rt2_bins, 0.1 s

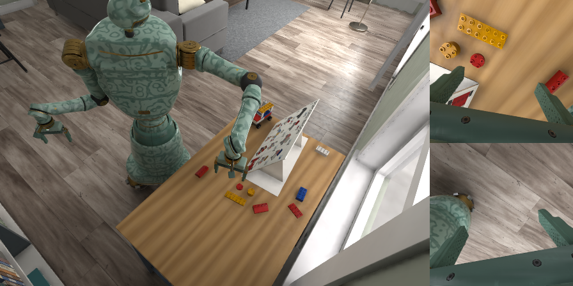R 194 -472 680, 1 0 -100, 5 -100 0, 110. L 548 396 835, -1 2 -100, -40 -92 -2, 110. Base. Camera 1102 230 1741, -62 10 -78, 9 99 6

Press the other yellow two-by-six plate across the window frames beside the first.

0 128 128 128 128 128 128 0 143 136 124 128 129 119 1 128 128 128
